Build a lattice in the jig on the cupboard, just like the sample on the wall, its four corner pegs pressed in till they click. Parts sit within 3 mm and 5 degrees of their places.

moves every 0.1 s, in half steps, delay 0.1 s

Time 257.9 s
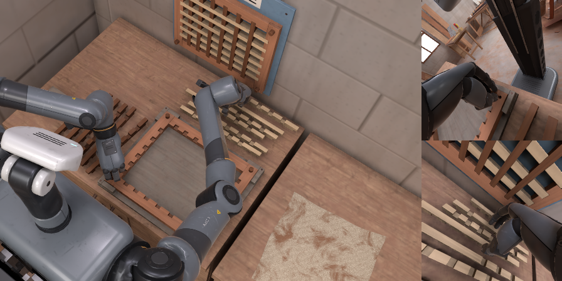C561 R546836466495600493558508581050t517513623i527580625m506580625r487540566e529781358 L454832402499600500465500594002t517462622i524444624m506444625r486457556e363764425

hold
hold
R501508498 L500506500
R500518497 L500512500498502499500e503500503
R500522497 L500512500
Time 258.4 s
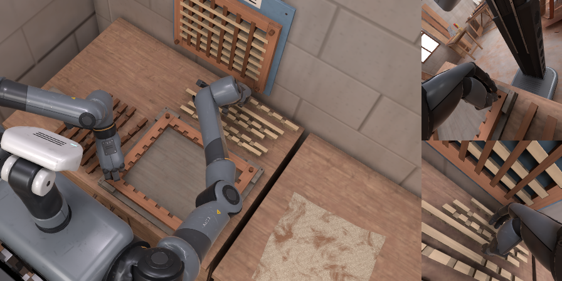C561 R546838466495600493558508581050t517513623i527580625m506580625r487540566e528781358 L453833402499600500465500594002t517462622i524444624m506444625r486457556e363765426

R501520498 L500510503
R500514500503500500500 L500512500
R499508502 L498512499
R503506505 L500508500t504472487i499518492
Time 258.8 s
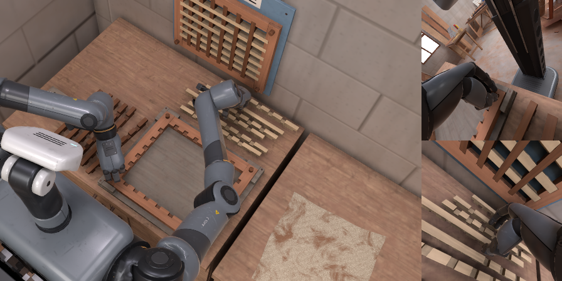C561 R546841465496600494558507581050t517513623i527579625m506580625r487540566e528782358 L453836402500600500465500594002t517462622i524444624m506444625r486457556e363765426

R508504509 Lt504471486i498519491
R506502508 Lt505469485i498520491
R503498503i500502500
R502492501
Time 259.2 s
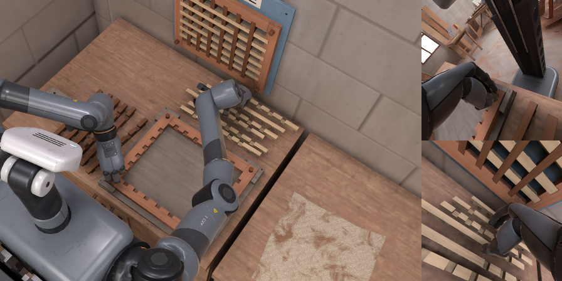C561 R547841467496600494558507581049t517513623i526579624m506580625r487540566e527781359 L453836402500600500465500594002t517463622i524444624m506444625r486457556e363766426

R500486497
R490488487
R483494474
R479500469
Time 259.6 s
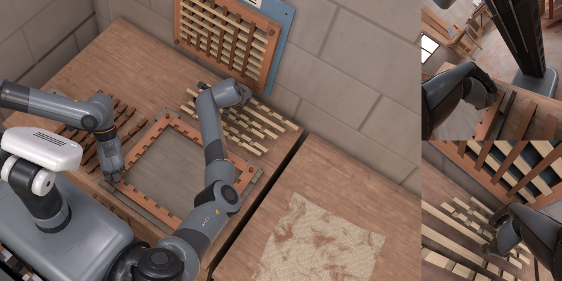C561 R546839465496600494558507581051t517513623i527580624m506580625r487540566e530784356 L453836402500600499465501594002t517463622i524444624m506444625r486457556e363766426

R478500468
R478500468
R479502472
R487510484
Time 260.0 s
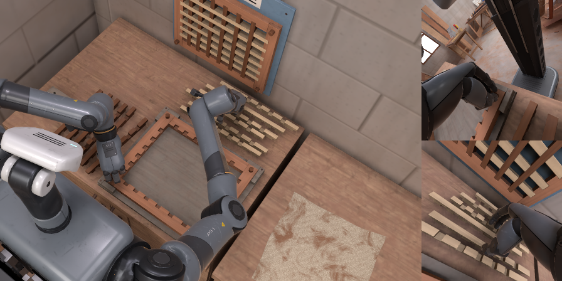C561 R541838458496600495558507581051t517513623i527580624m506580625r487540566e533789349 L453836402500600499465501594002t517463622i524444624m506444625r486457556e363766426

R495516493
R500514500
R500508500
R497504495 Lm500522486
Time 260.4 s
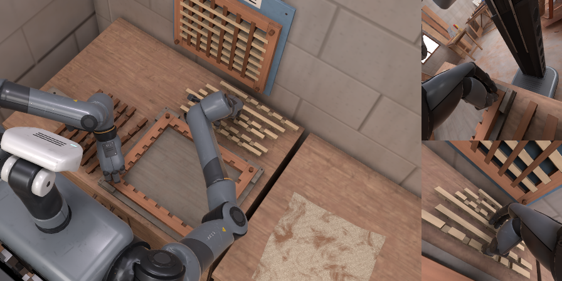C561 R540841457496600494558507581050t517513623i527580624m506580625r487540566e533790348 L453836402500600500465500594002t517463622i524444624m506444625r486457556e363766426

R494504489i500499500
R494502492
R497498497
R500492500m500499500
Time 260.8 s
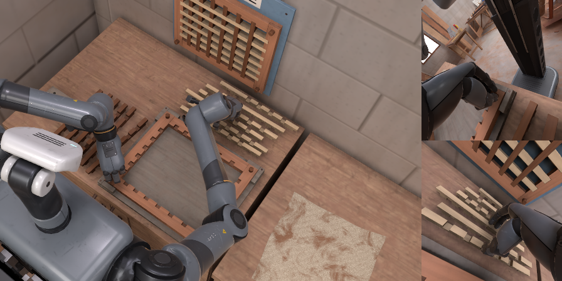C561 R539841455496600494558507581050t517513623i527580624m506581625r487540566e533791347 L453836402500600500465500594002t517463622i524444624m506444625r486457556e363766426

R504486501
R523488507503500497500e511486502
R542494515507500495500
R554500517511500494500
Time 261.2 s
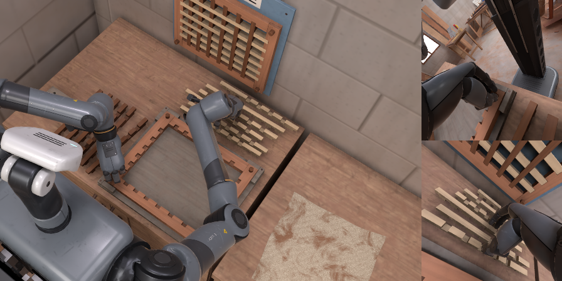C561 R542838456497600496558505581050t517513623i527580624m506580625r487540566e535789347 L453836402500600500465500594002t517463622i524444624m506444625r486457556e363766426

R554502517511500494500
R554500517509500492500
R549500516509500492500
R532500509507500495500
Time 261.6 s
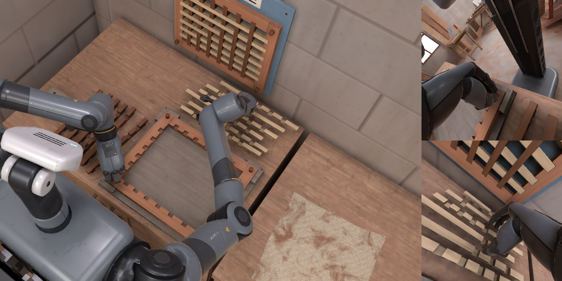C561 R554839460502600503558497581050t517513623i527580624m506580625r487540566e536787348 L453836402500600500465500594002t517463622i524444624m506444625r486457556e363766426

hold
hold
hold
hold
